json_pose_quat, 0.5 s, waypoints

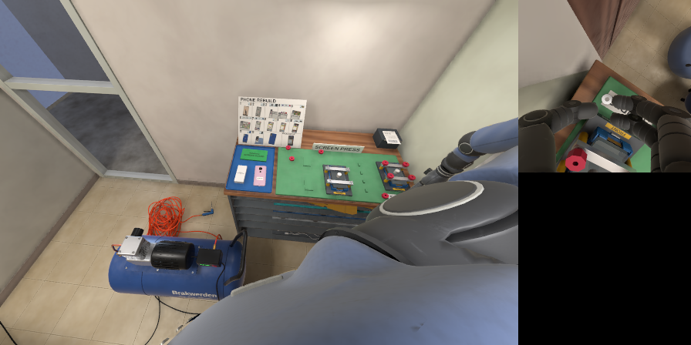R 193 -976 49, 0 0 -100, 7 100 0, 19, tips 0 -21 158, 15 20 160, -15 20 160. Base. Head -28 52. Camera 118 -48 880, 54 -28 -79, -47 -88 -1
{"arm": {"position": [0.193, -0.976, 0.049], "rotation": [0.000, -0.034, -0.999, 0.001], "gripper": 0.019, "thumb": [0.000, -0.021, 0.158], "index": [0.015, 0.020, 0.160], "middle": [-0.015, 0.020, 0.160]}, "base": [0.000, 0.000, 0.000], "head": [-0.488, 0.907]}

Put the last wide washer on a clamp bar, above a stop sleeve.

{"arm": {"position": [0.193, -0.973, 0.014], "gripper": 0.018}, "head": [-0.487, 0.907]}
